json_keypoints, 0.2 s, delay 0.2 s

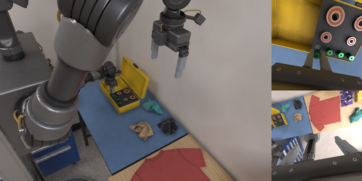R 447 -281 740, 0 0 -100, 0 -100 0, 110. L 545 365 107, 3 1 -100, 2 -100 -1, 19. Base. Camera 88 -672 1072, 41 64 -65, 85 -52 3
{"right": {"points": [447.1, -281.2, 860.3, 447.1, -216.1, 740.3, 447.1, -346.1, 740.2]}, "left": {"points": [541.2, 364.6, 226.6, 545.7, 345.8, 106.6, 544.7, 384.7, 106.8]}, "base": [0.0, 0.0, 0.000]}

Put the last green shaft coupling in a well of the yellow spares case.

{"right": {"points": [446.4, -281.0, 860.5, 446.3, -216.0, 740.6, 446.4, -346.0, 740.5]}, "left": {"points": [551.4, 360.9, 209.5, 552.0, 342.7, 89.5, 552.4, 379.1, 89.6]}, "base": [0.1, 0.0, -0.001]}
